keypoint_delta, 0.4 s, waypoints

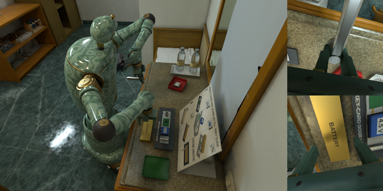R -11 850 643, 0 100 -1, 99 0 -16, 74. L -38 803 1001, 23 97 -4, 16 0 99, 22. Base. Camera 930, -2 69 72, 100 3 0

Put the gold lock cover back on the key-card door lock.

R508534548500501500500501500 L500499500496501478503501522 B500500500
